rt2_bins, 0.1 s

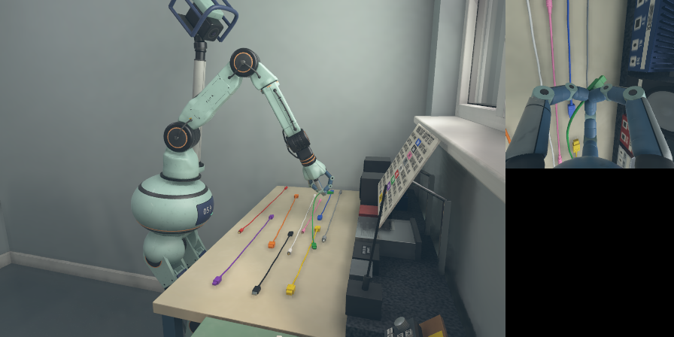R 526 155 91, 39 30 -87, 85 -47 22, 1, tips 0 -9 133, 5 3 131, -8 6 133. Base. Camera 692 -1206 487, -32 92 -21, 95 32 -3

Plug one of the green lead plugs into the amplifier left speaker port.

0 127 146 128 126 129 120 255 128 128 128 128 128 128 128 128 128 128 128 128
